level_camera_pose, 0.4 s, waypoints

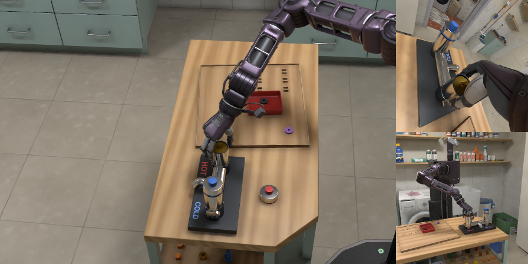R -10 1214 1113, 0 100 0, -79 0 -61, 57, tips 13 5 105, 20 75 106, 5 74 105, -9 36 47, -18 35 43. Base. Camera 1319, -4 72 70, 100 6 0
R498804528500600500421500439057t500500500i500500500m500500500r500500500l500500500 B500500500

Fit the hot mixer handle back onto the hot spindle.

R498801528500600500421500439072t500492500i500506500m500507500r500498505l501497505
